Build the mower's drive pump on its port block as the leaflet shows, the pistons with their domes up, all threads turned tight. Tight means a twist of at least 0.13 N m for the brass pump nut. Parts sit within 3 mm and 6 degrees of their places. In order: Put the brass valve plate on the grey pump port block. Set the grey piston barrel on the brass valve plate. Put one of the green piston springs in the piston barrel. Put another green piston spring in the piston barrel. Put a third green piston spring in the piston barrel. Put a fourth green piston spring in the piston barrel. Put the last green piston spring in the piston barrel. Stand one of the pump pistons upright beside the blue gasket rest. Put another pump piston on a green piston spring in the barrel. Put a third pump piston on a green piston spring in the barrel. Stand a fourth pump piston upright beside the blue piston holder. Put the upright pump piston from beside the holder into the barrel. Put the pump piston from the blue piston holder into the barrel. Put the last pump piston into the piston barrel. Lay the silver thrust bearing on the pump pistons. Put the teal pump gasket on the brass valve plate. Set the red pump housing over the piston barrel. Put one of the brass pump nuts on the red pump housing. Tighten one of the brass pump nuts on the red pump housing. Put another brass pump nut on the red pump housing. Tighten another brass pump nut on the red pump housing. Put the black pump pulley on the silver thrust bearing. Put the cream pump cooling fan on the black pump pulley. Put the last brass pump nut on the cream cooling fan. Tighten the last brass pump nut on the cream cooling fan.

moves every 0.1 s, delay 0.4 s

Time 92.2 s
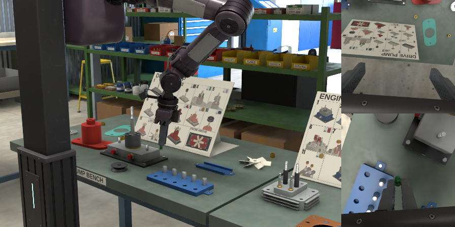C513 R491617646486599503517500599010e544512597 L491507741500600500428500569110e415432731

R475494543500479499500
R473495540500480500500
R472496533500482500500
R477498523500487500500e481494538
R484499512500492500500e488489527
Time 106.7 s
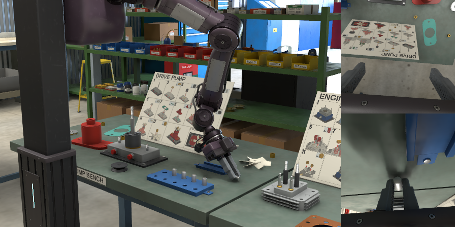C513 R552638615545577455571500571013e541521608 L491507740500600500428500569110e415432731

R497499500514509512500
R496499500515509511500
R496498500516509510500
R497498500516509510500
R498499500516509510500
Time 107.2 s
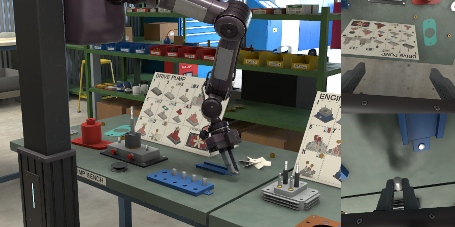C513 R551634614527590465579500561013e544510592 L491507740500600500428500569110e415432731

R498499501516510509500
R497498500517510508500
R498498500517509508500
R499498500517509507500
R499498500517509506500
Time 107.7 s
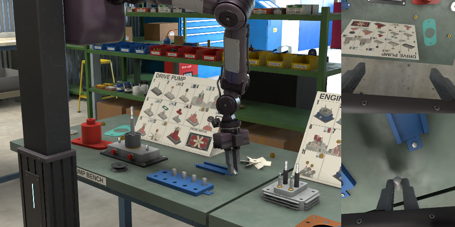C513 R550634614504600491589500546013e540503576 L491507740500600500428500569110e415432731

R499499500518509506500
R499499500518509505500
R499498500518509504500
R500498500518510504500
R500499501518509504500
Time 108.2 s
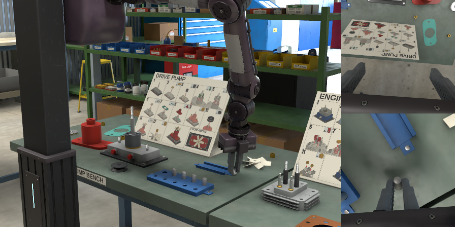C513 R550634615492597524595500530013e536499567 L491507740500600500428500569110e415432731

R500499501518509503500
R501498500517509501500
R501499501516508501500
R501501501515507501500
R500506500511505500500
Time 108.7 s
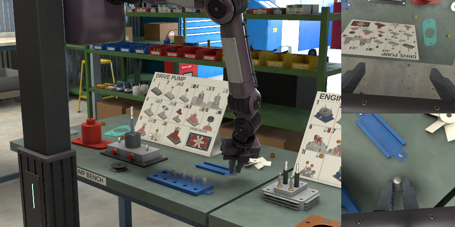C513 R550633615492582556599500513013e534503565 L491507740500600500428500569110e415432731

R499509500506503500500
R499510501503502500500
R498508501
R498505501e499509507
R499503500500500499514
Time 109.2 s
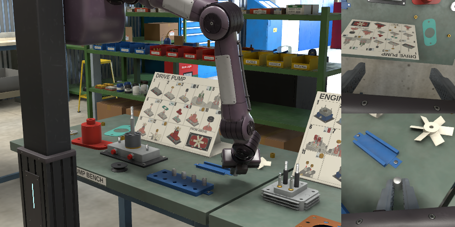C513 R551635615499565576600501501013e530516567 L491507740500600500428500569110e415432731

hold
hold
hold
hold
hold
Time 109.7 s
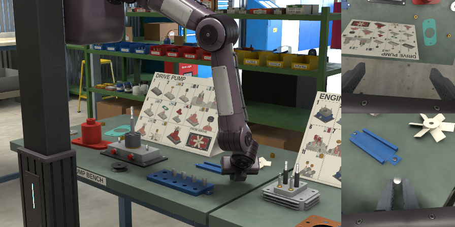C513 R551639616500564577600500500013e529521570 L491507740500600500428500569110e415432731

R499498500
R499496499
R499493498
R499488495
R499484492
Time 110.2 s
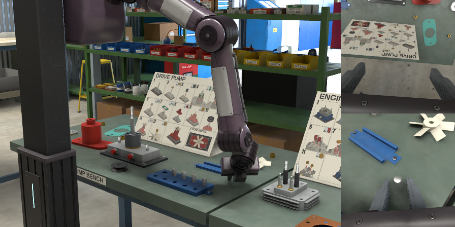C513 R551639615500564577600500500027e529521570 L491507740500600500428500569110e415432731

R499482492
R499482492
R499486494
R499491497500500500500
hold
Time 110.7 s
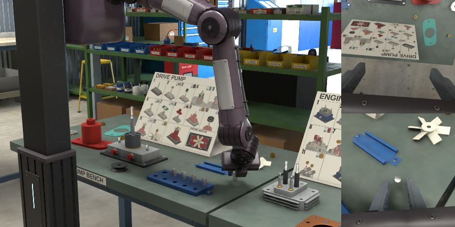C513 R551632612500564577600500500027e531514566 L491507740500600500428500569110e415432731

R499498499
hold
hold
R495498501498498500500
R489497502496496500500
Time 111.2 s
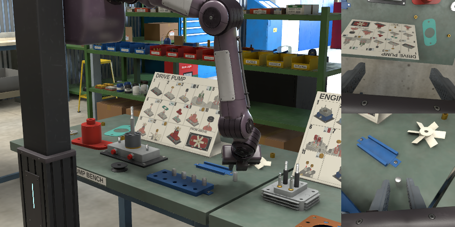C513 R551629610500564577600500500027e531509564 L491507740500600500428500569110e415432731

R482496504493492499500
R474496505489488498500
R468495506487486498500
R465495507487485498500
R464496506486484497500
R464497506486483496500
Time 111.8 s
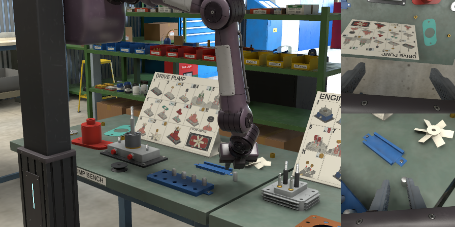C513 R546628612494570571600500509027e532501562 L491507740500600500428500569110e415432731

R464498506486483495500
R465499507486483493500
R464500507486482492500
R464500507486482492500
R464501507487483491500
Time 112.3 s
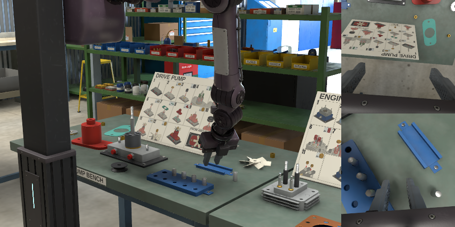C513 R527626616481586547593500537027e531493559 L491507740500600500428500569110e415432731

R468502507489485491500
R476501504492489493500
R485500502495493495500
R492500501497496498500
hold
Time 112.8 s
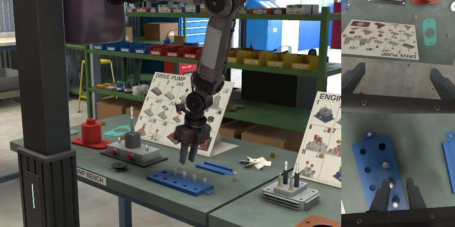C513 R508626620485597517575500566027e534499565 L491507740500600500428500569110e415432731

hold
hold
hold
hold
hold
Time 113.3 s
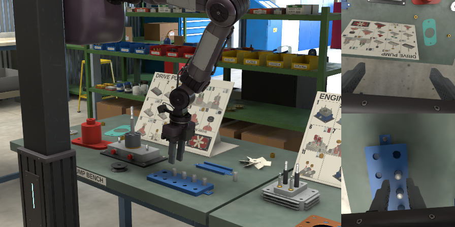C513 R503627621489599509569501573027e536502568 L491507740500600500428500569110e415432731

R499500501
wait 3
R498503499
R498508499
R498514499500500499500e504508509
R499517500e504511512
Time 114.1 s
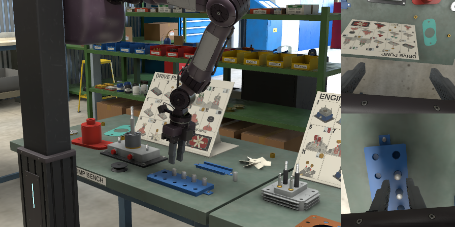C513 R503627621489599509569501573027e536503568 L491507740500600500428500569110e415432731

R500516501e503511511
R498513500e502509509
R498508499
R499504499
hold
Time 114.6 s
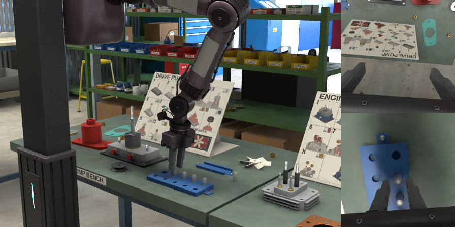C513 R503634621490599509569500573027e537507572 L491507740500600500428500569110e415432731

hold
R499499500500500500473
hold
hold
hold
hold
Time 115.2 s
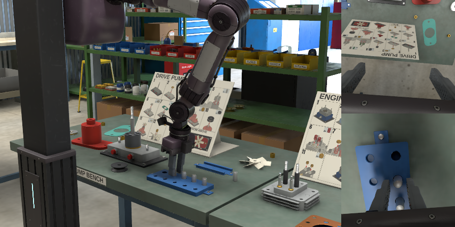C513 R503637621490599509569500573027e537509574 L491507740500600500428500569110e415432731

hold
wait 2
R498495501
R497490503
R493481511
R487474521
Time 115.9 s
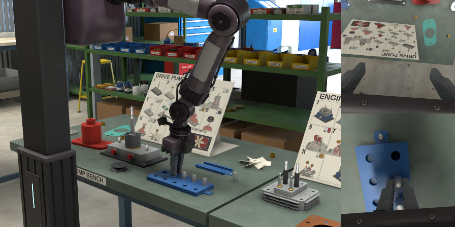C513 R503637621490599509569500573013e537509574 L491507740500600500428500569110e415432731

R481472530
R477473538
R475476542
R474479543
R474482544
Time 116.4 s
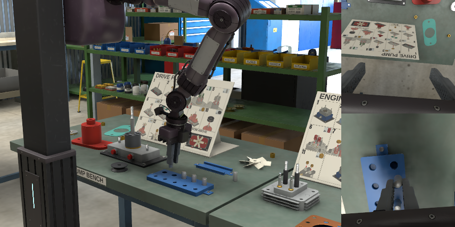C513 R498627629490599510569500572013e538507575 L491507740500600500428500569110e415432731

R474484544
R473486545e499518559
R472488545
R473489544
R475489541
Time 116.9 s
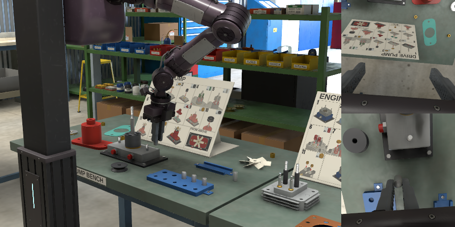C513 R486616653490599509569500573013e541517597 L491507740500600500428500569110e415432731

R482491530
R488495518
R494497508
hold
hold
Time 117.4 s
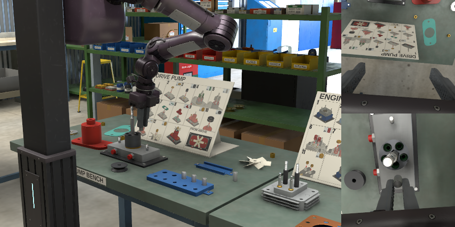C513 R473610676490599509569500573013e537524624 L491508741500600500428500569110e415432731

hold
hold
hold
R499500499
hold
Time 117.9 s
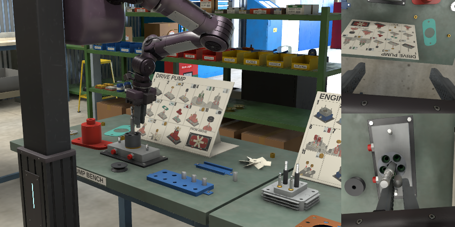C513 R472609678490599509569500573013e536525627 L491507740500600500428500569110e415432731

R500500499
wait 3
R498500498
R496501496
R495504495
R494507495
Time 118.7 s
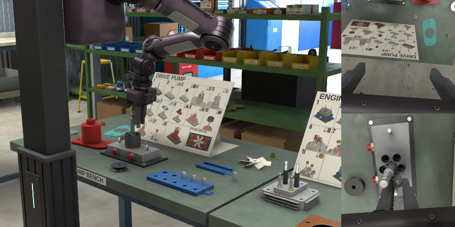C513 R472610678490599509569500573013e536525627 L491507741500600500428500569110e415432731

R496509496
R498510498
R499509499
R499507499501500500500
R499507499
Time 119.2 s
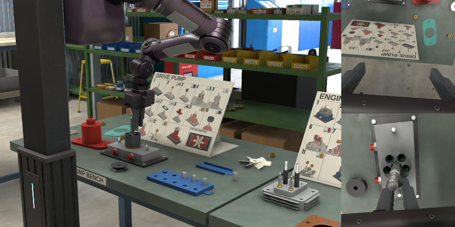C513 R470613676490599509569500573013e535526626 L491507741500600500428500569110e415432731

R499507499
R499505499
R499503500
hold
hold
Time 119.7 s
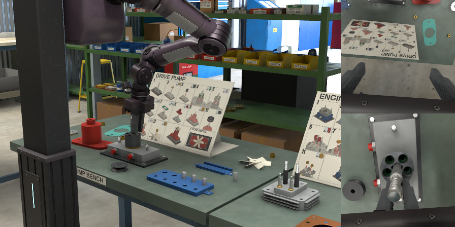C513 R470617676490599510569500573013e534528625 L491507741500600500428500569110e415432731

hold
R499499499500500500510
R499499499500500500507
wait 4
R500497499
R501493499
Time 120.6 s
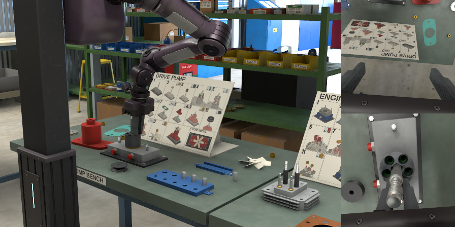C513 R470618676490599510569500573014e534528625 L491507741500600500428500569110e415432731

R504489494
R508486487
R515489476500501500508
R522496466
R527502459500501500500
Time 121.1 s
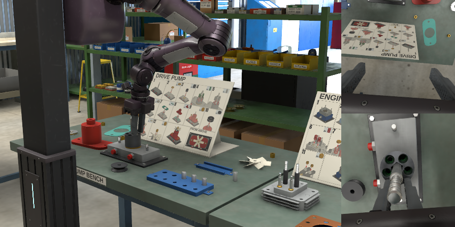C513 R470616676490599510569500573020e535527624 L491507741500600500428500569110e415432731

R528505456500502500500
R528506456500502500500
R527507456500502500500
R527508457
R527508458500501500500
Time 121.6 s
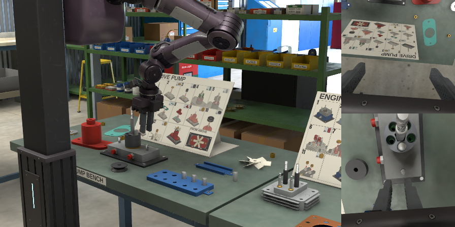C513 R481614659490599510570500571021e542519601 L491507741500600500428500569110e415432731

R527510458500502500500
R527513458
R526514460500501500500
R524515462500501500500
R520514469500501500500
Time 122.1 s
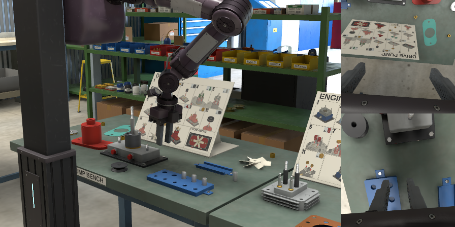C513 R497618635490599510572500569028e538505573 L491507740500600500428500569110e415432731

R513510479500501500500
R506505488
hold
hold
hold
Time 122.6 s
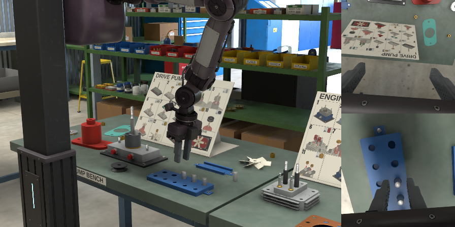C513 R510626615490599510574500567028e533498563 L491507740500600500428500569110e415432731

hold
hold
hold
hold
hold
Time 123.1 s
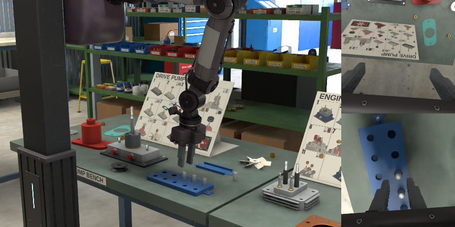C513 R511627613490599510574500567028e533497563 L491507740500600500428500569110e415432731

R498503501
R498508501
R499514500
R499517500
R499516499
R499513500
R498508499
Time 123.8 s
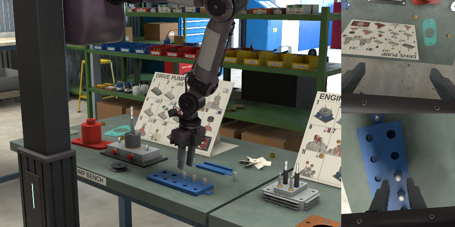C513 R511631614490599511574500567028e534500565 L491507740500600500428500569110e415432731

R498504500
hold
hold
R499499500500500499472
hold
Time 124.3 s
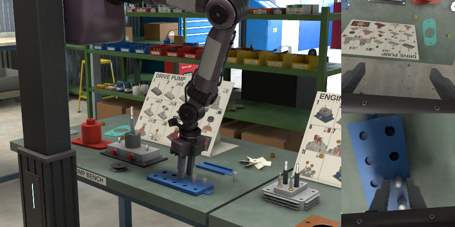C513 R511637614490599510574500567028e535504568 L491507740500600500428500569110e415432731

hold
hold
hold
hold
hold
hold
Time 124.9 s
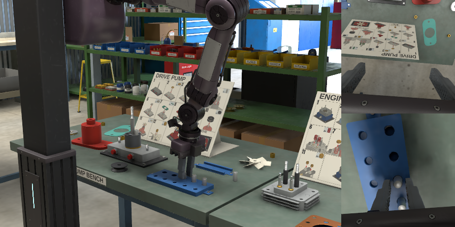C513 R511637614491599510574500567014e535505568 L491507740500600500428500569110e415432731

R498495500500501500500
R497490502500502500500
R492482510500506500500
R484476519500511500500
R477474528500516500500e504499506
R472475534500520500500
